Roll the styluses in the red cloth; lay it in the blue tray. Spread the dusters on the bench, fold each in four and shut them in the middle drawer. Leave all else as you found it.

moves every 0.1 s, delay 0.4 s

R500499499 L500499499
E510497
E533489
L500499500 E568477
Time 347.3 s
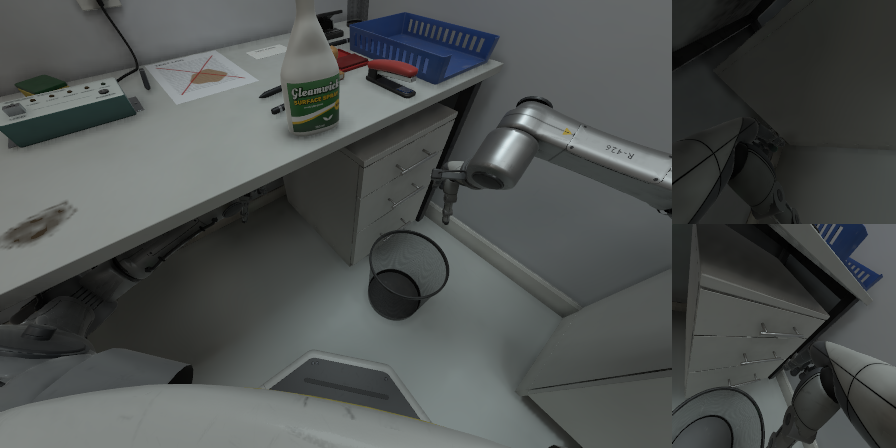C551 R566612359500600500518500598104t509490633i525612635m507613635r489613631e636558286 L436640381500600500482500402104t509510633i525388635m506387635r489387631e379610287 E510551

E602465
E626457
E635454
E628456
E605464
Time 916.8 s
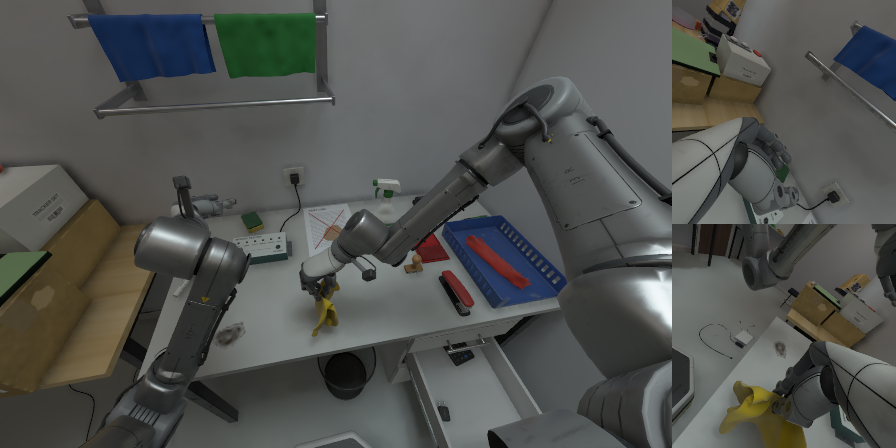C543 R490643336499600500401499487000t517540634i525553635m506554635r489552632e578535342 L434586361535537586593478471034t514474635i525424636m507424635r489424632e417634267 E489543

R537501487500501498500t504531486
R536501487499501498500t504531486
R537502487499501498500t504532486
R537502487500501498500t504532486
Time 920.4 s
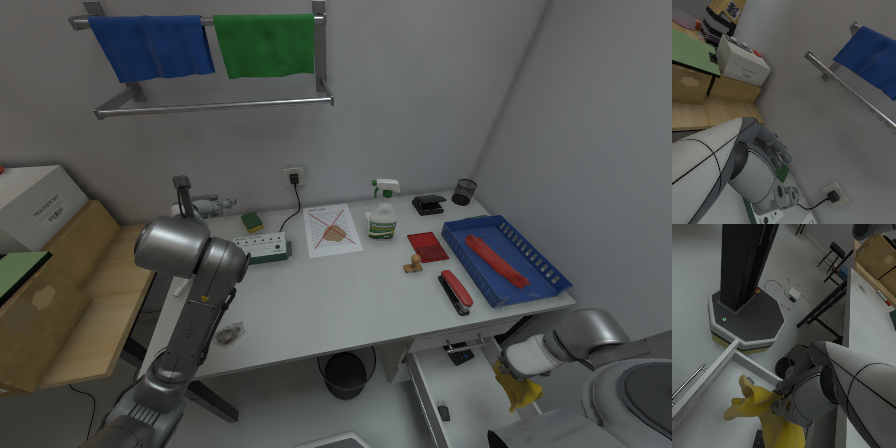C543 R618679299530595509405531491000t517540634i525553635m506554635r489552632e645539280 L433586362535537586593478472034t514474635i525424636m507424635r489424632e416634268 E489543

R530523507502498497500t504531486
R530523507502498497500t504531486
R530523507502498496500t504531486
R530523507502498496500t504531486
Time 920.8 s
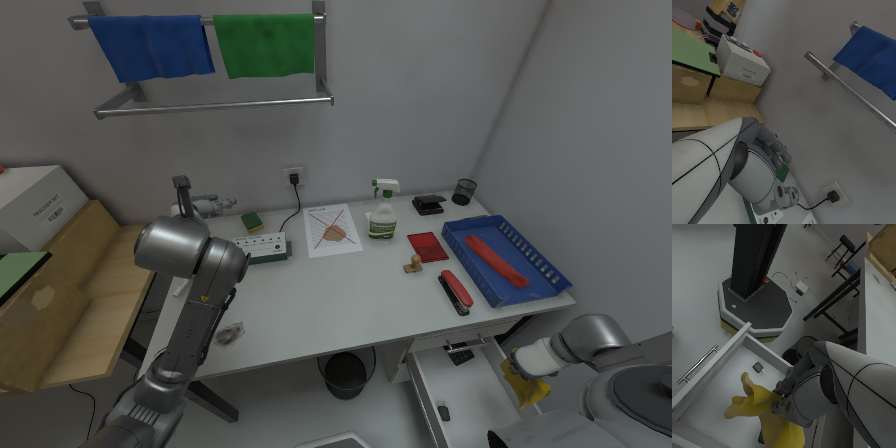C543 R631689303534593512407535489000t517540634i525553635m506554635r489552632e645547283 L433586362535537586593478472034t514474635i525424636m507424635r489424632e416634268 E489543

R526520506502498497500t504531486
R516511503t504531486
Rt504531486
Rt504531486
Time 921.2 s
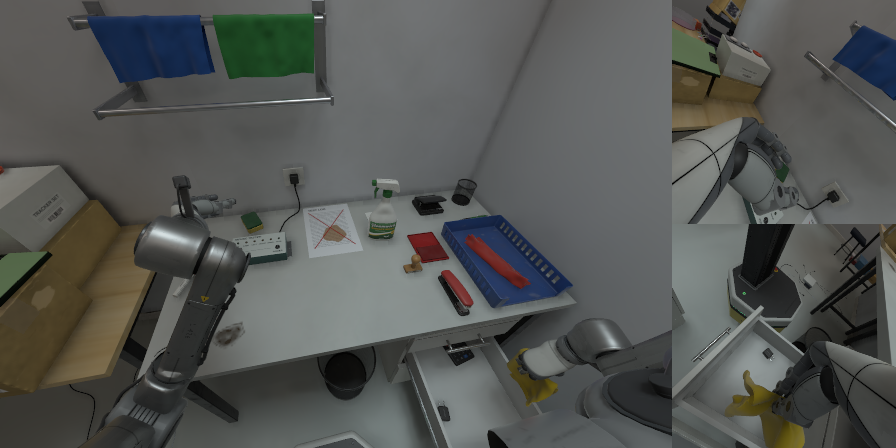C543 R644699306537592515409539487000t517540634i525553635m506554635r489552632e644557285 L433586362535537586593478472034t514474635i525424636m507424635r489424632e416634268 E489543

Rt504531486
Rt504531486
Rt504531486
Rt504531486
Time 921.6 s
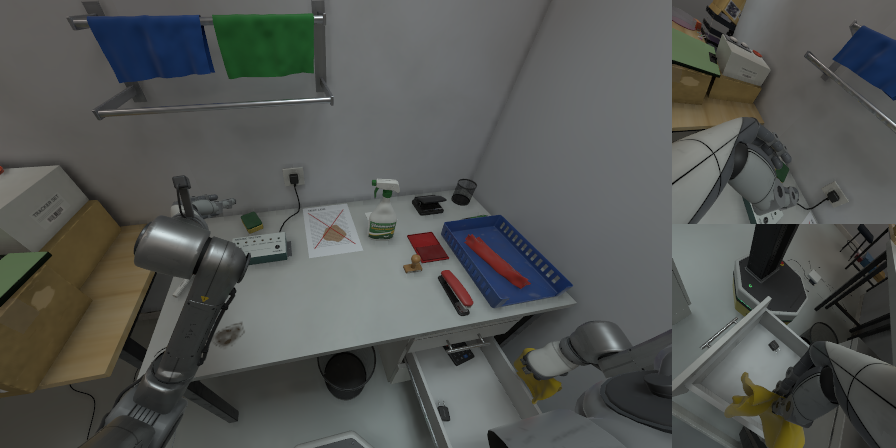C543 R650703308538591516409540486000t517540634i525553635m506554635r489552632e643563286 L433586362535537586593478472034t514474635i525424636m507424635r489424632e416635268 E489543

Rt504531486
R499499499t504531486 L499500499
R499503499t504531486e498505505 L499503499e500504501
R499509499t504531486e498511505 L499509499e500510501
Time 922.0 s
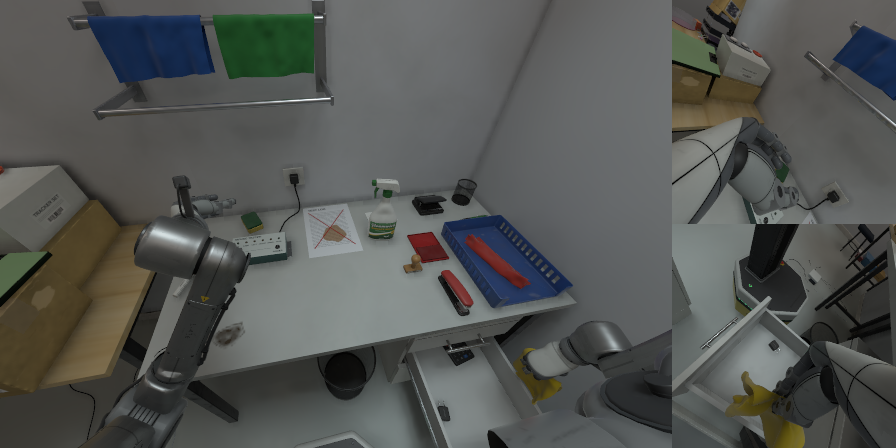C543 R650703308538591516410540486000t517540634i525553635m506554635r489552632e643563286 L433586362535537586593478472034t514474635i525424636m507424635r489424632e416634268 E489543

R499516499t504531486e499518503 L499517499e500517501
R500522499t504531486e499524501 L499522499e501522499
R500527499t504531486e498529502 L499527498e501525495
R499524499t504531486e499526502 L499525498e501524496
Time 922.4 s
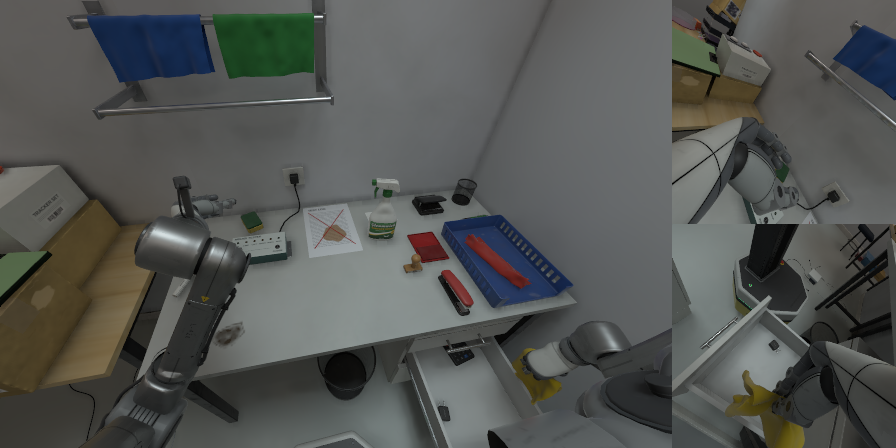C543 R650703308538591516409540486000t517540634i525553635m506554635r489552632e643562287 L433586362535537586593478472034t514474635i525424636m507424635r489424632e416634268 E489543

R499521499t504531486e499523501 L499522499e500522499
R499519499t504531486e500522501 L499519499e500521501
R500519498t504531486e500521501 L499519499e500520502
R500519499t504531486e500522501 L500520499e501521501
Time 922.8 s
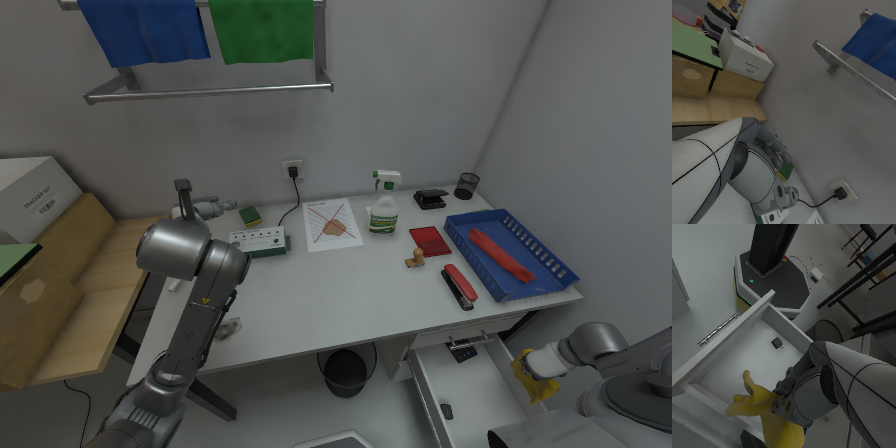C543 R650705308538591516409540486000t517540634i525553635m506554635r489552632e642563287 L433588362535537586593478472034t514474635i525424636m507424635r489424632e416634266 E489543

R500518499t504531486e500521501 L500519499e501520502
R499519499t504531486e499522501 L499520498e500521501
R499521499t504531486e499523501 L499521498e500522500
R499521499t504531486e499523502 L499521499e500522501
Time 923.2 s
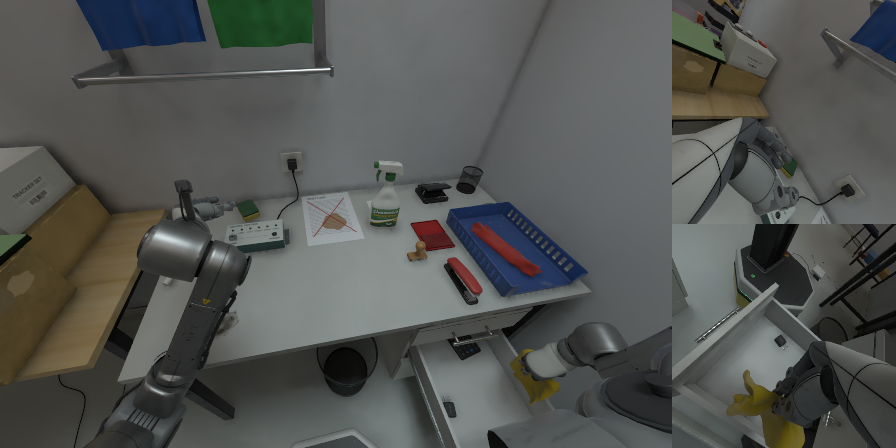C543 R650705307538591516410540486000t517540634i525553635m506554635r489552632e642563287 L433588362535537586593478472034t514474635i525424636m507424635r489424632e416634266 E489543

R500520499t504531486e499523501 L499520499e501521502
R500520499t504531486e499522501 L499520499e500521501
R500520499t504531486e499522501 L499520499e500521501
R499518499t504531486e500520501 L499518499e500520503
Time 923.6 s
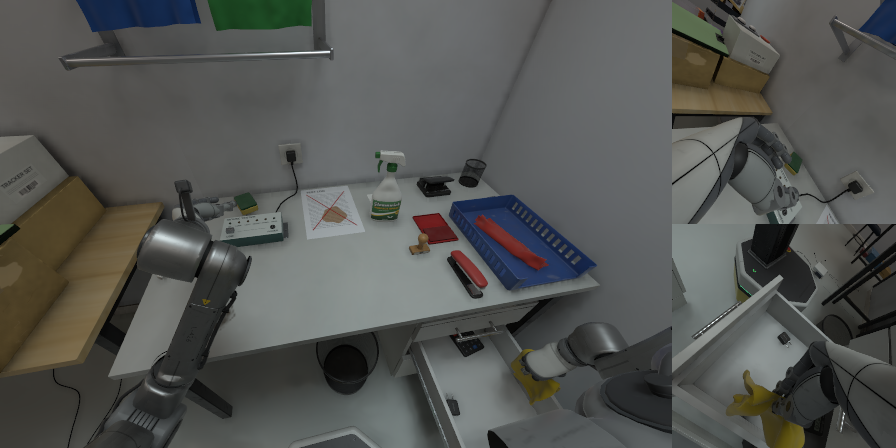C543 R650705308538591516410540486000t517540634i525553635m506554635r489552632e643563287 L433588362535537586593478472034t514474635i525424636m507424635r489424632e416634266 E489543

R499513500t504531486e501515501 L499514499e500518507
R500506499t504531486e500509501 L500507499e500511505
Rt504531486e500504501 Le500504502
R499499500t504531486
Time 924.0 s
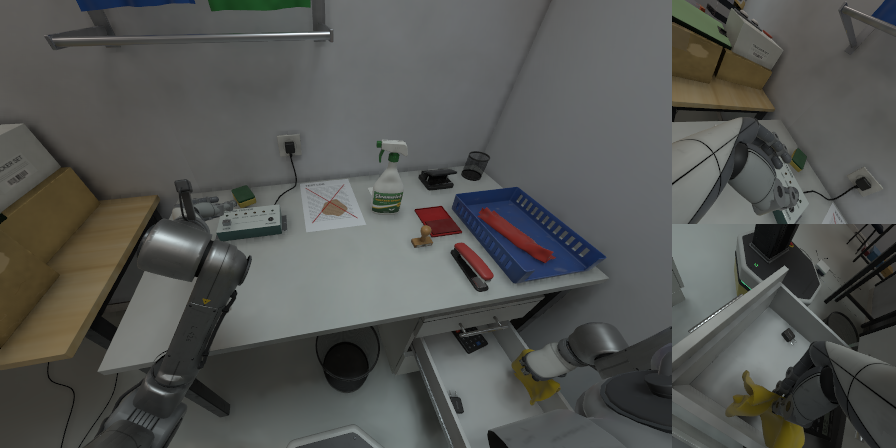C543 R650705308538591516410540486000t517540634i525553635m506554635r489552632e642563287 L433588362535537586593478472034t514474635i525424636m507424635r489424632e416634266 E489543

Rt504531486
Rt504531486
Rt504531486
Rt504531486
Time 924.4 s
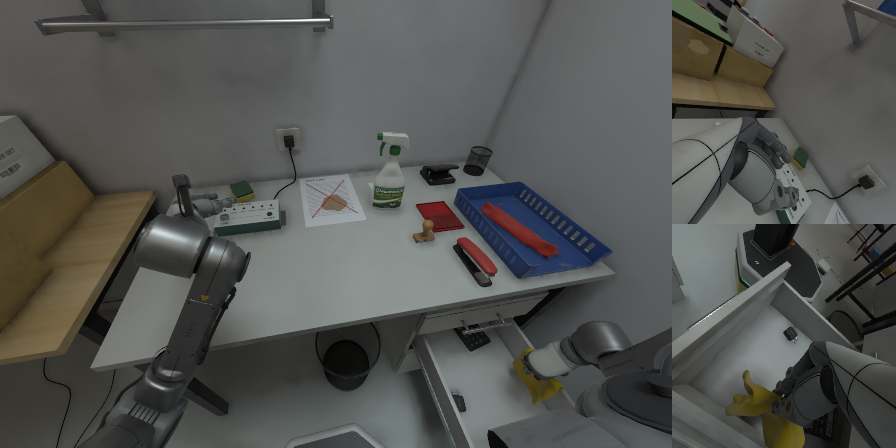C543 R650703307538591516410540486000t517540634i525553635m506554635r489552632e643562287 L433586362535537586593479471034t514474635i525424636m507424635r489424632e416634268 E489543

Rt504531486 L499500498
Rt504531486
Rt504531486
Rt504531486
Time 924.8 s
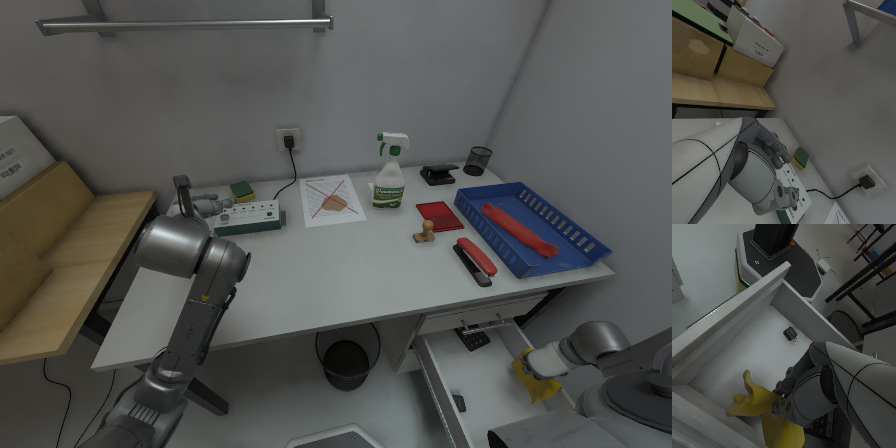C543 R650703308538591516410540486000t517540634i525553635m506554635r489552632e643563287 L433586362535537586593478472034t514474635i525424636m507424635r489424632e416634268 E489543

Rt504531486
Rt504531486
Rt504531486
Rt504531486
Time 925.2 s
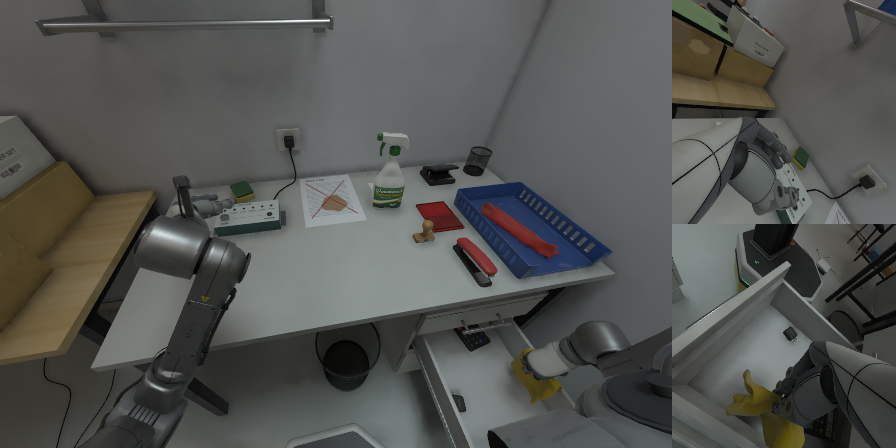C543 R650703308538591516410540486000t517540634i525553635m506554635r489552632e643563287 L433586362535537586593478472034t514474635i525424636m507424635r489424632e416635268 E489543

R500502503500499499500t504531486
R501507507500499498500t504531486
R501510510500499497500t504531486
R501510509501500497500t504531486
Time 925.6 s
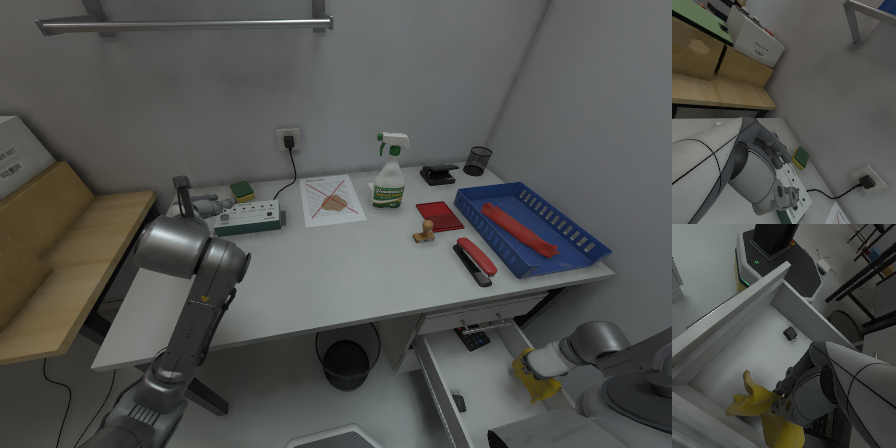C543 R650703308538591516410540486000t517540634i525553635m506554635r489552632e643563287 L433586362535537586593478472034t514474635i525424636m507424635r489424632e416635268 E489543

R501509510501500497500t504531486
R502509509501499497500t504531486
R501509511501499497500t504531486
R501510510t504531486
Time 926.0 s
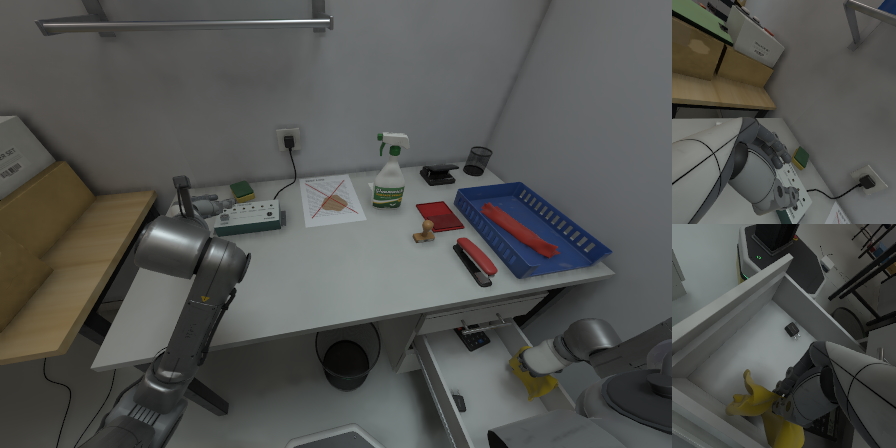C543 R650706311540590517411543485000t517540634i525553635m506554635r489552632e641565289 L433586362535537586593478472034t514474635i525424636m507424635r489424632e416635268 E489543

R498511508500500498500t504531486
R496511504500500498500t504531486
R494512501501500498500t504531486 L499499499
R494512501501500498500t504531486
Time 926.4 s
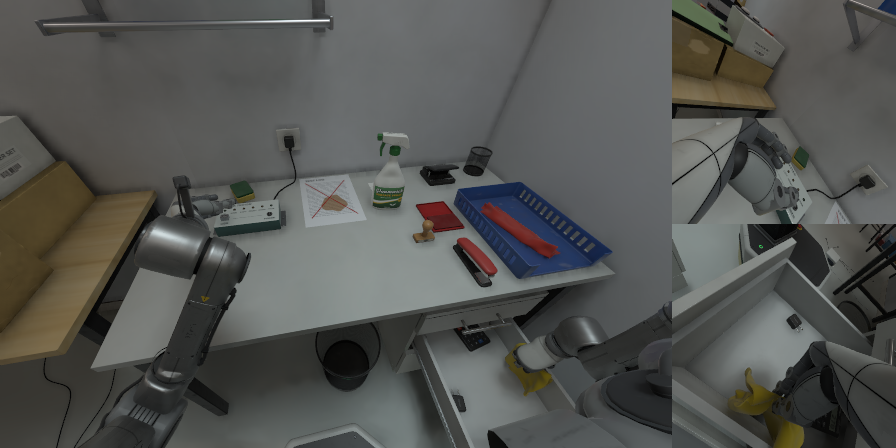C543 R651711315544588518413546485000t517540634i525553635m506554635r489552632e640570291 L433586362535537586593478472034t514474635i525424636m507424635r489424632e416635268 E489543

R494513501500500498500t504531486
R493512502500499498500t504531486
R491509500t504531486
R487506498501500499500t504531486
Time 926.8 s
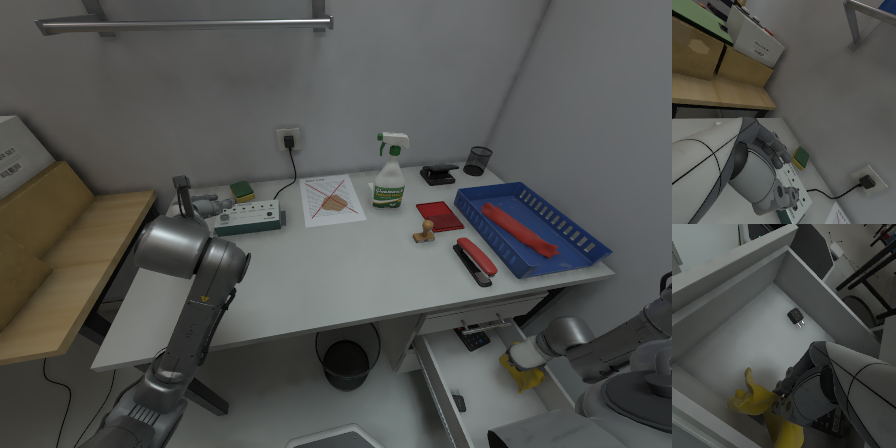C543 R650716317545587518414548485000t517540634i525553635m506554635r489552632e637575293 L433586362535537586593478472034t514474635i525424636m507424635r489424632e416635268 E489543

R485504497501500499500t504531486
R485503498t504531486
R484503498t504531486
R484504498500500499500t504531486
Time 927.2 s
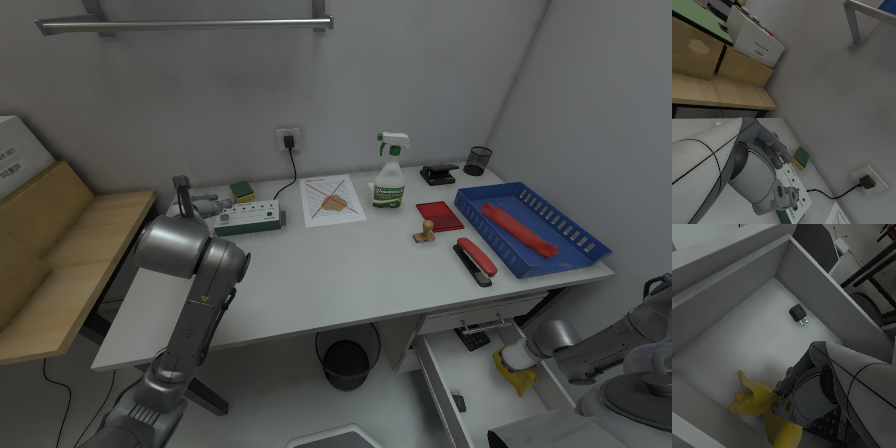C543 R647721318547586518415550485000t517540634i525553635m506554635r489552632e636580293 L433586362535537586593478472034t514474635i525424636m507424635r489424632e416634268 E489543

R484504497t504531486
R483504498t504531486
R484505498501500499500t504531486
R483507497t504531486
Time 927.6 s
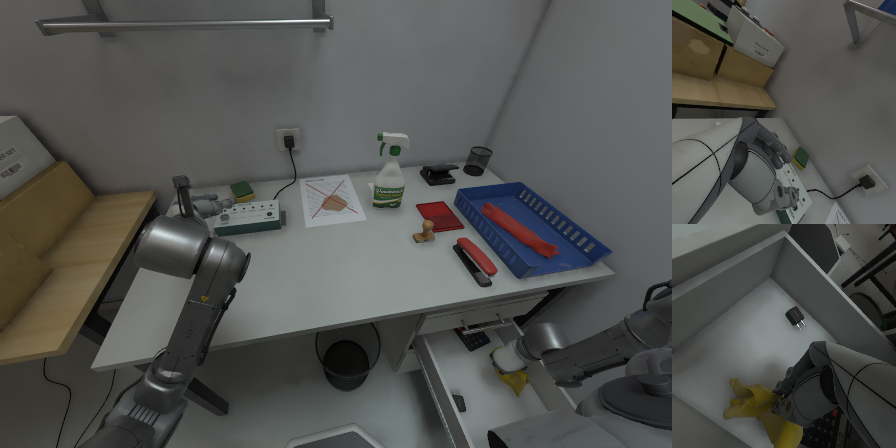C543 R641723317548586519415551485000t517540634i525553635m506554635r489552632e636582291 L433586362535537586593478472034t514474635i525424636m507424635r489424632e416634268 E489543

R483508496t504531486
R484508497t504531486
R484508498500500499500t504531486
R484508497t504531486
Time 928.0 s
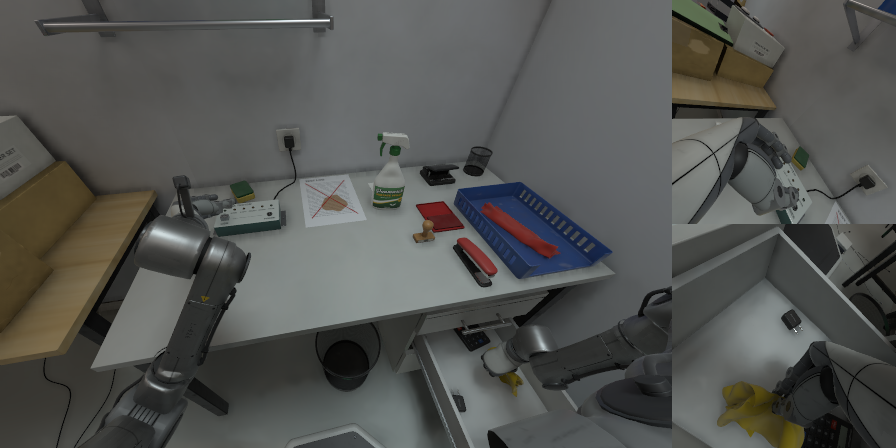C543 R634725316549585519416552485000t517540634i525553635m506554635r489552632e636585289 L433586362535537586593478472034t514474635i525424636m507424635r489424632e416634268 E489543

R485508497501500499500t504531486
R487507497t504531486
R489507498501500499500t504531486
R489507499t504531486
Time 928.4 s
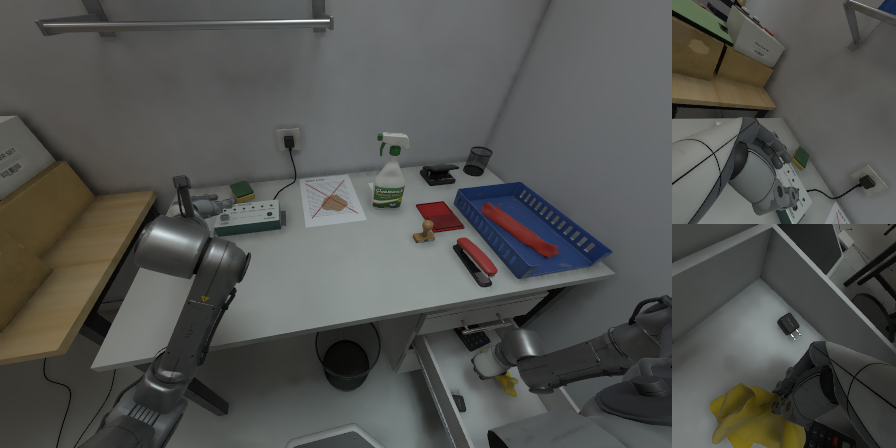C543 R628729315550585519416553485000t517540634i525553635m506554635r489552632e635590288 L433586362535537586593478472034t514474635i525424636m507424635r489424632e416634268 E489543

R488507498500500499500t504531486
R489507497t504531486
R489506497500500499500t504531486
R488506497t504531486
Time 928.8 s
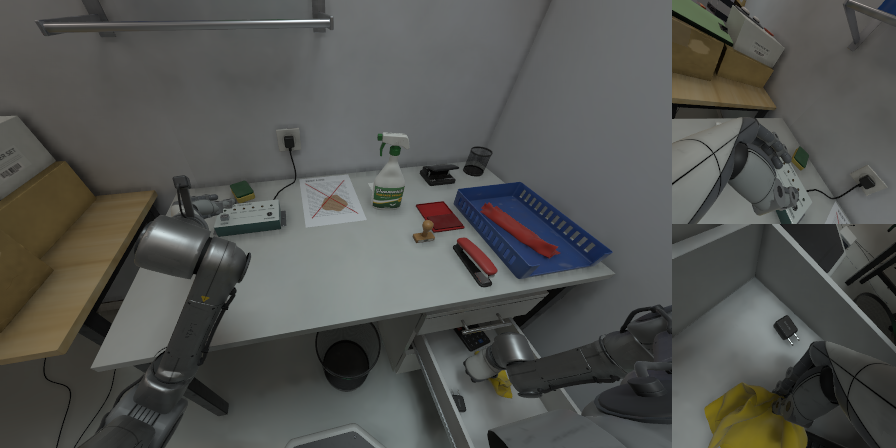C543 R623733315551584519417554486000t517540634i525553635m506554635r489552632e634594286 L433586362535537586593478472034t514474635i525424636m507424635r489424632e416634268 E489543

R487505498501500499500t504531486
R487506497501500498500t504531486
R491504498t504531486
Rt504531486
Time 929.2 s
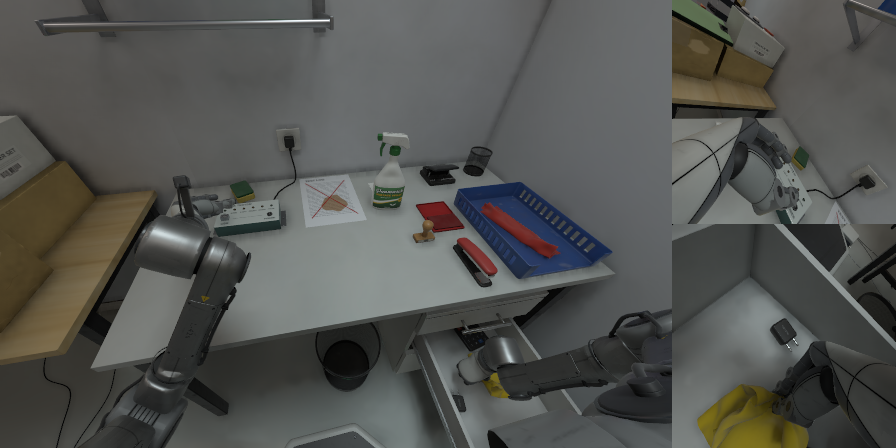C543 R618736314552583519418555485000t517540634i525553635m506554635r489552632e632598285 L433586362535537586593478472034t514474635i525424636m507424635r489424632e416634268 E489543

Rt504531486
Rt504531486
Rt504531486
R499498499t502524490i497489495m500496497r500504500
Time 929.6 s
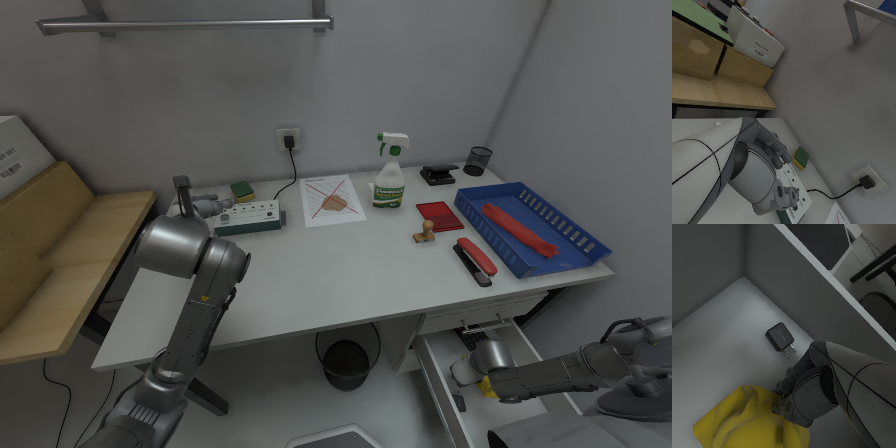C543 R615738313553582520419556486000t517540634i525553635m506554635r489552632e630602284 L433586362535537586593478472034t514474635i525424636m507424635r489424632e416634268 E489543

Rt500504497i500506500m501510500r500510500
Rt498487499i500522501m500517500r500521500
Rt497481501i501522500m500522501r500524501
Rt497481501i499519499m500516500r500516500
Rt499492501i499507499m500507500
hold
Rt500501500
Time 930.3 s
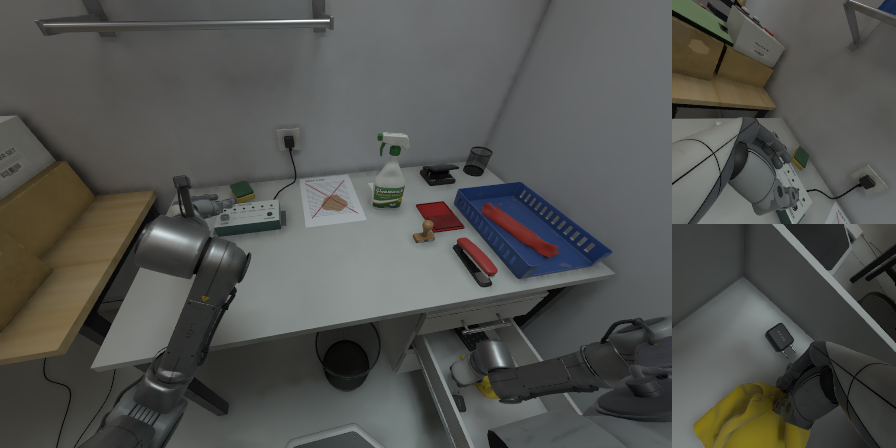C543 R614738313553582520419556486005t517540633i526561636m507563635r489562632e630602284 L433586362535537586593478472034t514474635i525424636m507424635r489424632e416634268 E489543

Ri500499500
R499499500
hold
R498499499
hold
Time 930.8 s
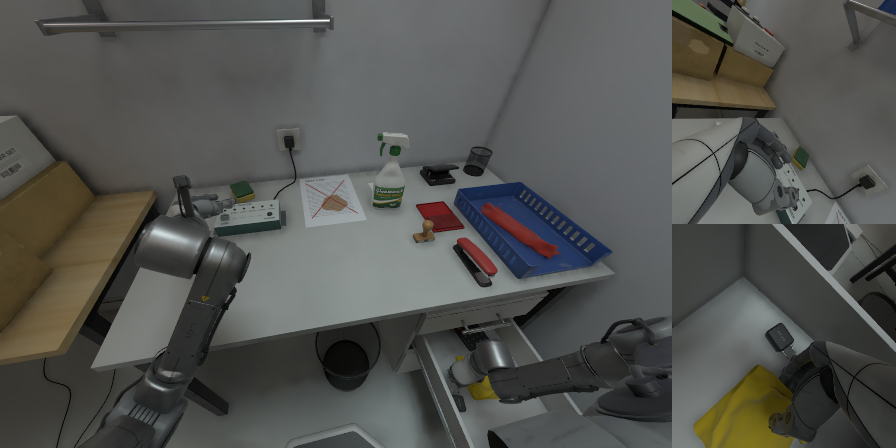C543 R614738313553582520419556486038t514524634i525578635m506578636r489578632e630602284 L433586362535537586593478472034t514474635i525424636m507424635r489424632e416634268 E489543

R497498498
R496498499
R496498499
R497499499
R497499499
hold
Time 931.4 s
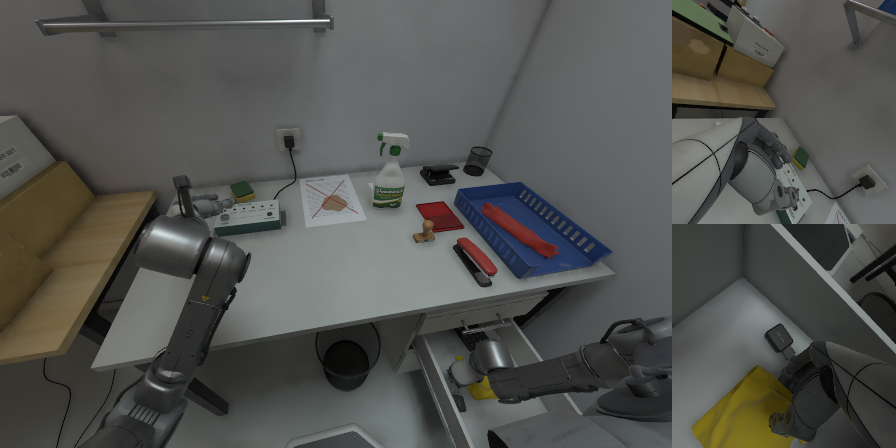C543 R614738313553582520419556486037t514524634i525577635m506578636r489578632e630602284 L433586362535537586593478472034t514474635i525424636m507424635r489424632e416634268 E489543

hold
hold
R498492499500500501500
R497486498499500502500
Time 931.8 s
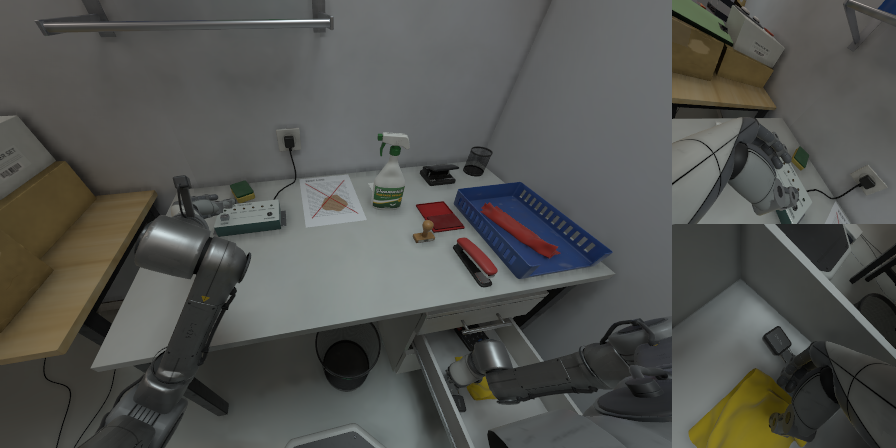C543 R612738313553582520419556486037t514524634i525577635m506578636r489578632e630602284 L433586362535537586593478472034t514474635i525424636m507424635r489424632e416634268 E489543

R497484498499500502500
R497484498500500503500
R500478497500502505500
R503472495499503507500
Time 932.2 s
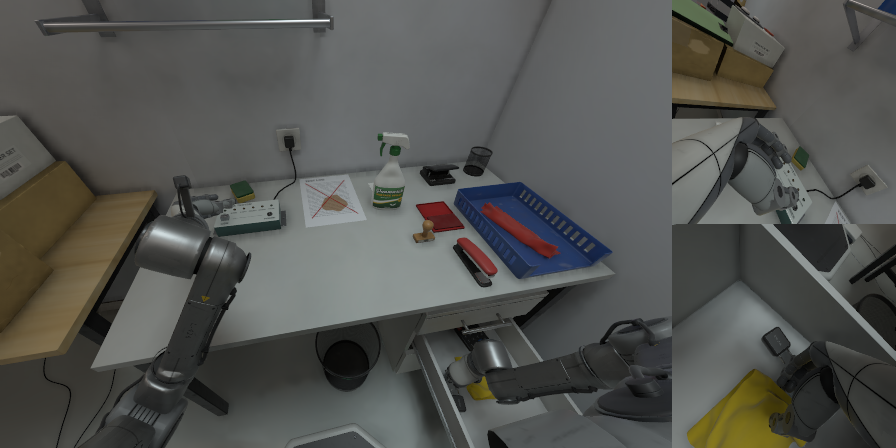C543 R612737313553583520418556486037t514524634i525577635m506578636r489578632e630602284 L433586362535537586593478472034t514474635i525424636m507424635r489424632e416634268 E489543

R504468494499504508500
R504468494499504508500
R504468494499504508500
R504469493498504508500
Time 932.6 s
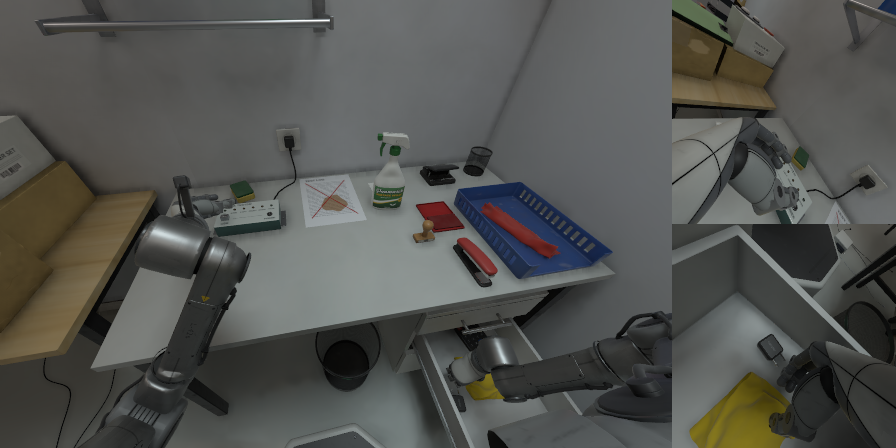C543 R611730312549585519416552486037t514524634i525577635m506578636r489578632e634595283 L433586362535537586593478472034t514474635i525424636m507424635r489424632e416634268 E489543

R502471490498505508500
R501473488498505507500
R499474485498506506500
R499474485498506506500
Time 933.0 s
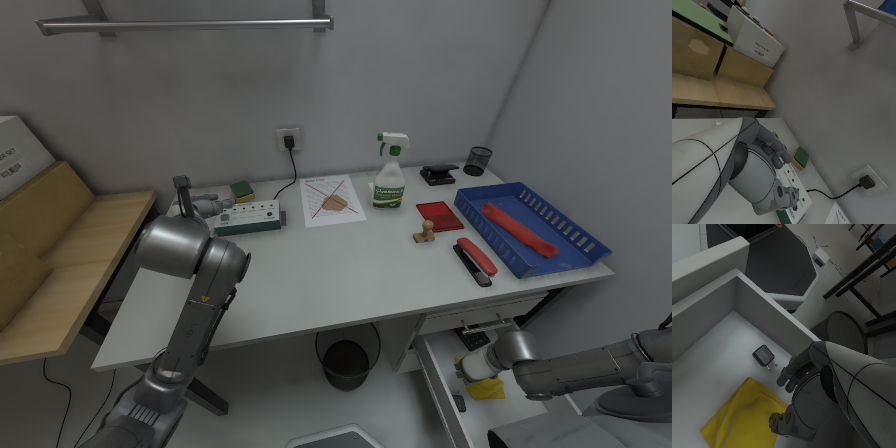C543 R612717310540590515410542490037t514524634i525577635m506578636r489578632e641582282 L433586362535537586593478472034t514474635i525424636m507424635r489424632e416635268 E489543

R499475485498506506500
R499475485498505506500
R498475485498505506500
R499477486498505506500
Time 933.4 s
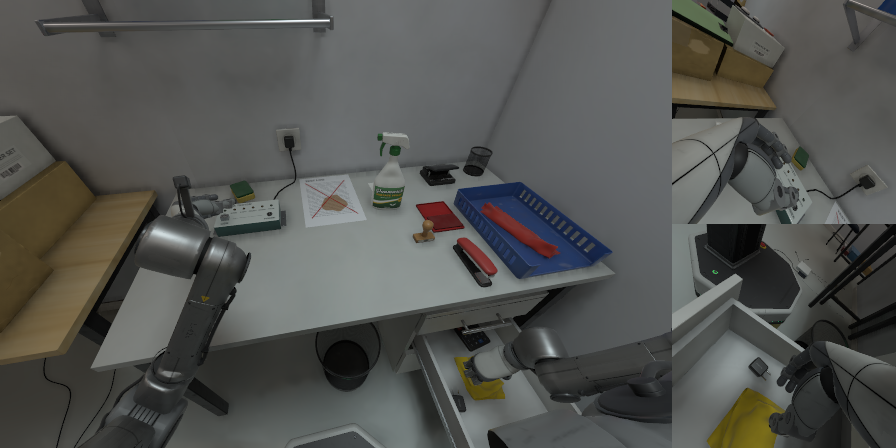C543 R612706305532594510406533496037t514524634i525577635m506578636r489578632e645571279 L433586362535537586593478472034t514474635i525424636m507424635r489424632e416635268 E489543

R499485491
hold
hold
hold
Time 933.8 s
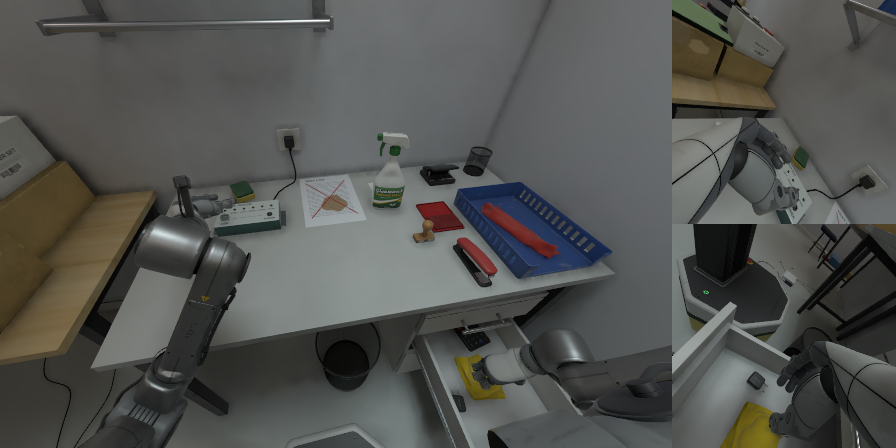C543 R611696299524597506403524502037t514524634i525577635m506578636r489578632e648561275 L433586362535537586593478472034t514474635i525424636m507424635r489424632e416635268 E489543

hold
hold
R499499499
hold
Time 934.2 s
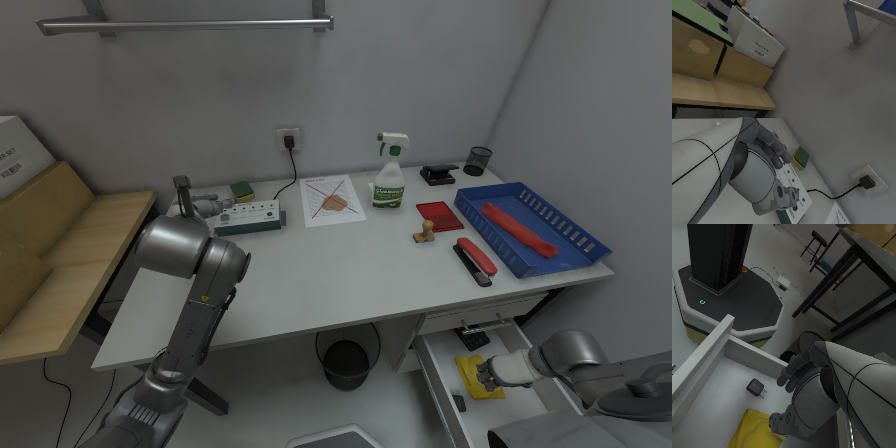C543 R611692297521598504402521505037t514524634i525577635m506578636r489578632e648557274 L433586362535537586593478472034t514474635i525424636m507424635r489424632e416635268 E489543

hold
R499498499 L499498499
R499494499e500495499 L499494499e500495501
R499487499e500489500 L499488499e500489500
R500481498e500482500 L500481499e500482499
R500477498e500478501 L500476498e501478501
R499472499e500473501 L499472499e501475504
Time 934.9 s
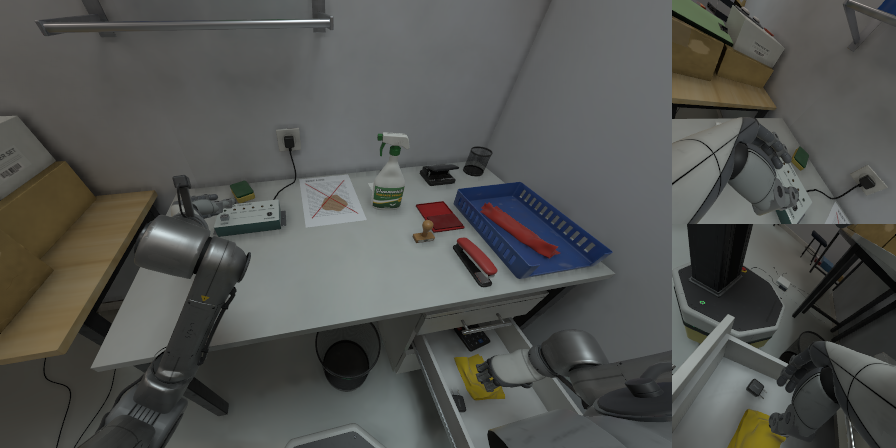C543 R611692297521598504402521505037t514524634i525577635m506578636r489578632e648557274 L433586362535537586593478472034t514474635i525424636m507424635r489424632e416634268 E489543

R499472499e500474501 L499473499e501476504
R499473499e500475501 L499474499e500476503
R500476499e500477501 L500476499e500477501
R500477499e500477501 L499476499e500477501
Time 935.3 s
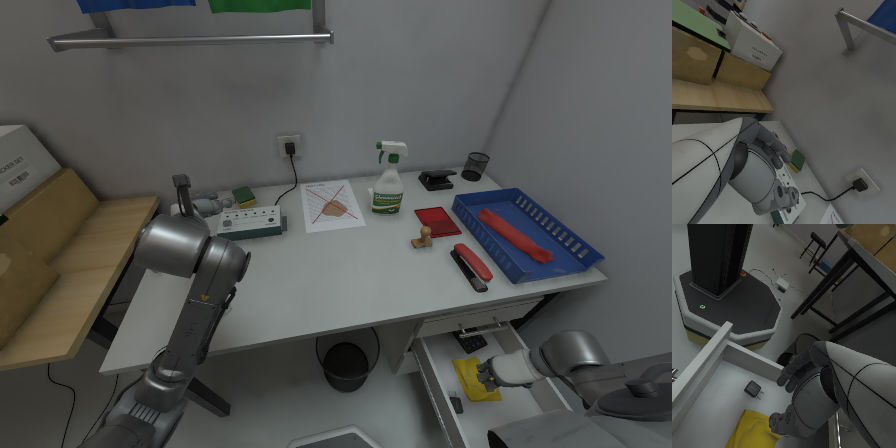C543 R611692297521598504402521505037t514524634i525577635m506578636r489578632e648558274 L433585362535537586593478472034t514474635i525424636m507424635r489424632e416635268 E489543

R500479499e500479501 L499478499e500478499
R499476499e500478501 L499477498e500478500
R499477499e500478501 L500478498e500478500
R499478499e500479501 L499478499e501479500
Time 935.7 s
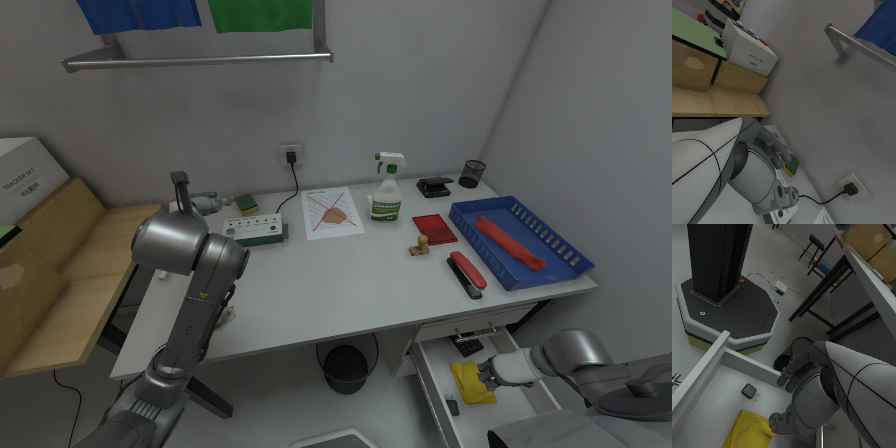C543 R611690297522598504402521505037t514524634i525577635m506578636r489578632e648557274 L433584362535537586593478472034t514474635i525424636m507424635r489424632e416635269 E489543

R499479499e499479502 L499478499e501479500
R500477499e500478501 L499477499e500478501
R499478499e500479501 L499478498e500478500
R499478499e500479501 L499478499e500478500
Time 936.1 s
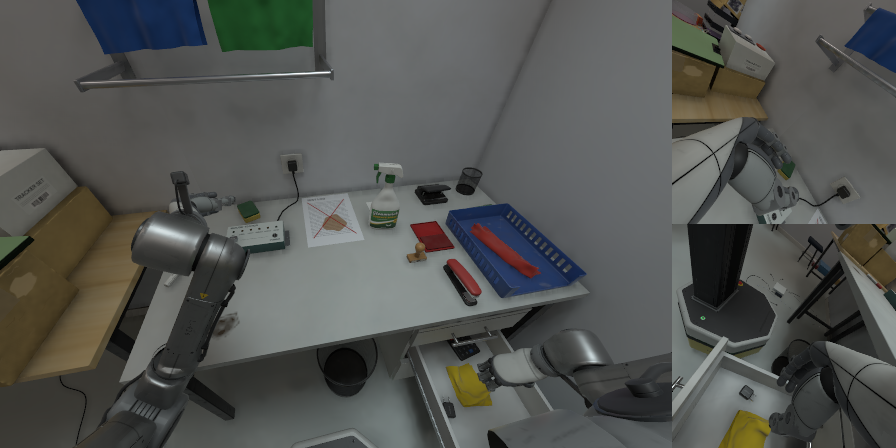C543 R611691297521598504402521505037t514524634i525577635m506578636r489578632e648556274 L433584362535537586593478472034t514474635i525424636m507424635r489424632e416635269 E489543

R499477499e500478501 L499478499e500478500
R499478499e500479501 L500479499e500479499
R499482498e499483501 L499482498e500480496
R499488499e499489501 L499487498e500485495
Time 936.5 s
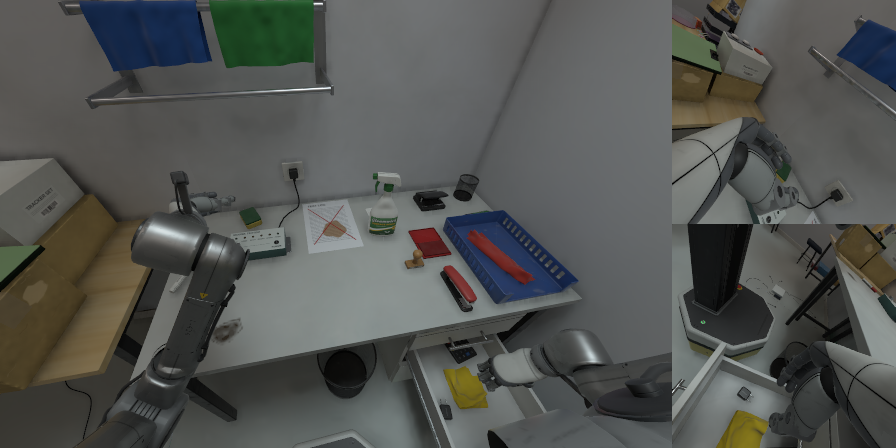C543 R611691297522598504402521505037t514524634i525577635m506578636r489578632e648557274 L433584362535537586593478472034t514474635i525424636m507424635r489424632e416635269 E489543

Re499494502
Re500499501 Le500499500
hold
L499499499
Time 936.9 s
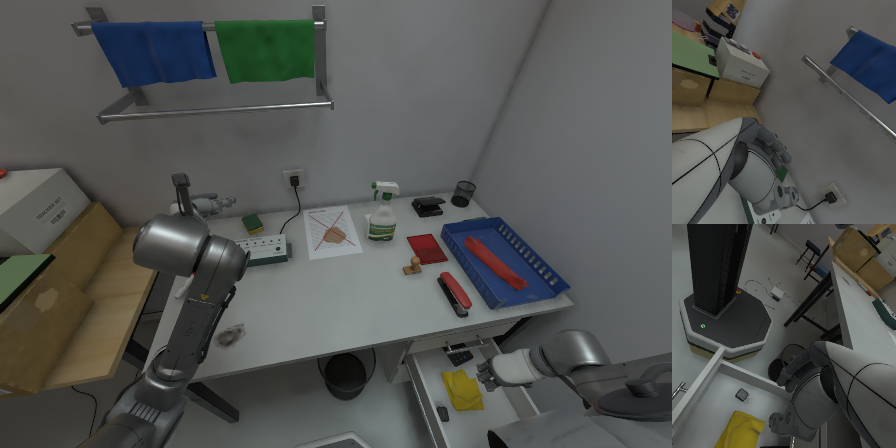C543 R611692297521598504402521505037t514524634i525577635m506578636r489578632e648557274 L433586362535537586593478472034t514474635i525424636m507424635r489424632e416635269 E489543

hold
R498497499500502501500t500502500i500499500m500498500r500498500
R493491502501507503500t500503500
R488483505502513505500t501508498i500496499m500497499
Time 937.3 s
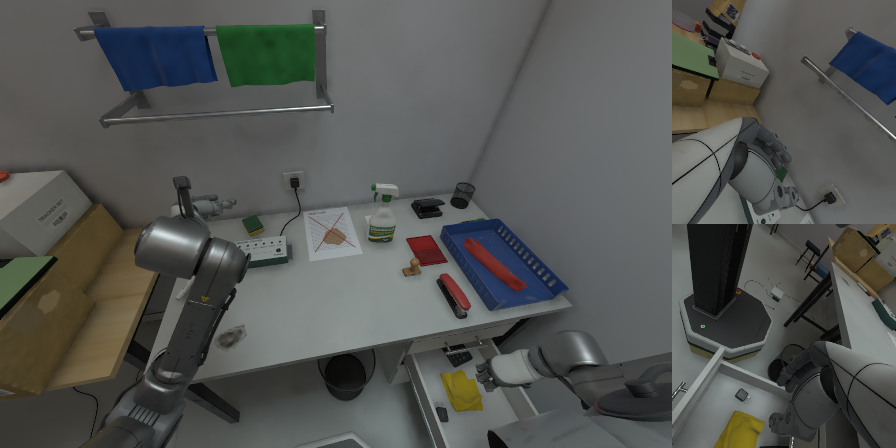C543 R611693297522598504402521505037t514524634i525577635m506578636r489578632e648557274 L433586362535537586593478472034t514474635i525424636m507424635r489424632e416635267 E489543

R485479506502516507500t500501500i500499500m500499500
R485478506502517507500
R485478507502517507500m500501500
R484478507503517507500
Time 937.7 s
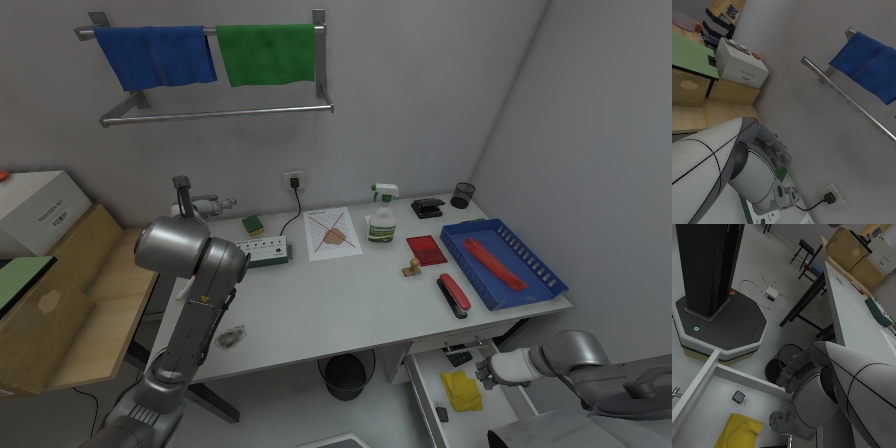C543 R609691298519598503402519511034t515526634i525576635m506576635r489576632e649557272 L433586362535537586593478472034t514474635i525424636m507424635r489424632e416635267 E489543

R484478508503517507500t500499500
R485479507503517507500
R485479507503517507500
R485479507503517507500
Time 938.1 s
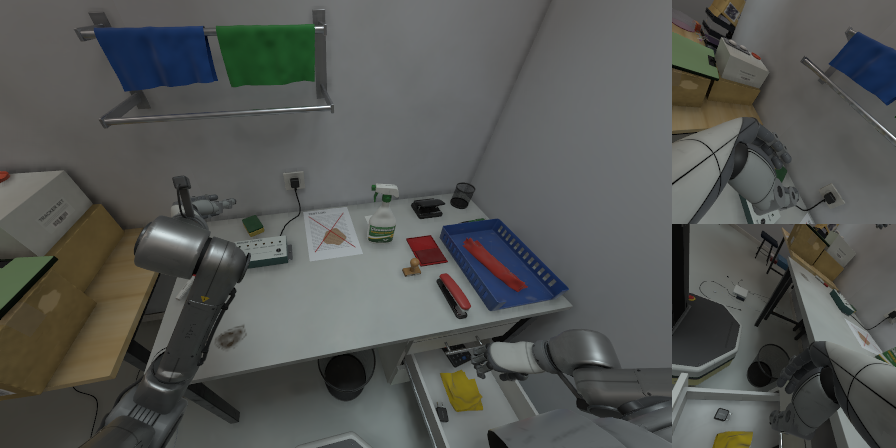C543 R603682301510600501407509535033t515527634i525576635m506575635r489576632e652556260 L433586362535537586593478471034t514474635i525424636m507424635r489424632e416635268 E489543

R485479507502517507500
R483478509503516507500
R478478515504513506500
R472477522506510505500e488541474
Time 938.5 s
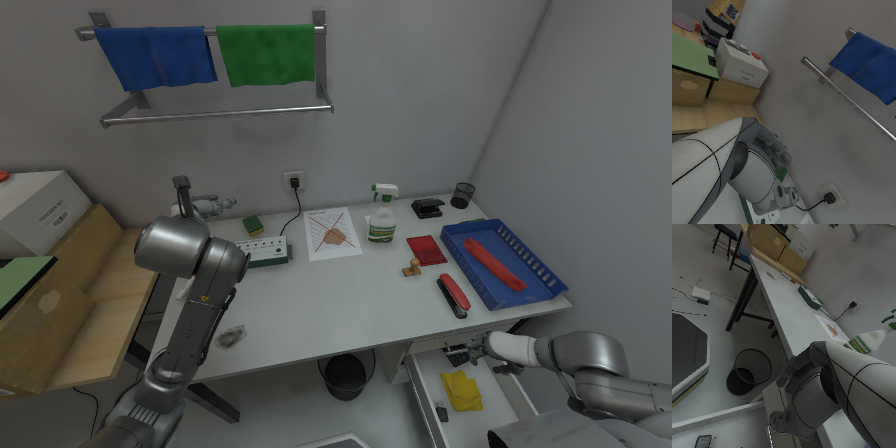C543 R596673304500600503417499556034t514526634i525576635m506576635r489576632e653559244 L433586362535537586593478471034t514474635i525424636m507424635r489424632e416635268 E489543

R468477527506509504500
R467477528506508504500
R467476528506508504500
R467476527507508504500
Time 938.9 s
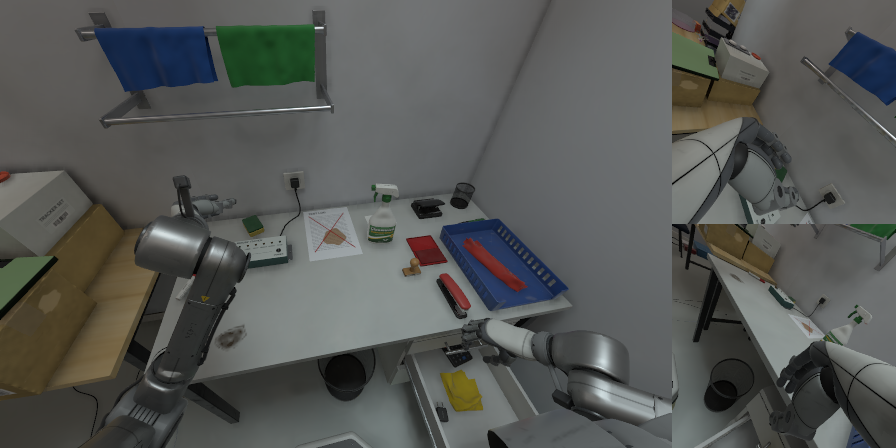C543 R589665310492599508431489572034t514526634i525576635m506576635r489576632e651568229 L433586362535537586593478472034t514474635i525424636m507424635r489424632e416635268 E489543

R467476527507508504500
R467477527507508504500
R467477527506508504500
R467476527506508504500
